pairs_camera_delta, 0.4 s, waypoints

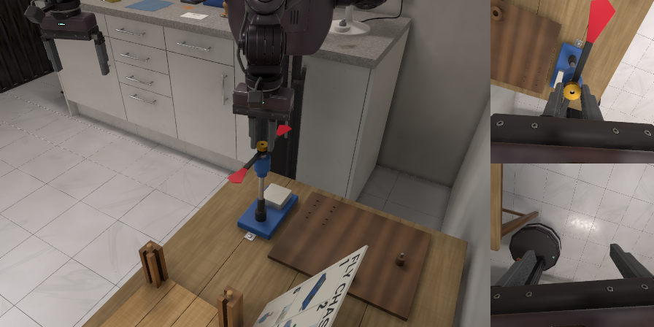R -384 -225 898, 1 80 60, -98 -10 15, 110. L 36 -42 796, 1 80 60, -96 -16 23, 24. Base. Camera 1480, -1 -80 -60

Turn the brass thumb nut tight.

R: position x=+0 y=+0 z=+0 rotation rx=-0.1 ry=+0.0 rz=+0.1 | L: position x=+0 y=+0 z=+0 rotation rx=+0.7 ry=+42.8 rz=+32.0 grip=-24 | base forward=+0 left=+0 turn_left=+0.0
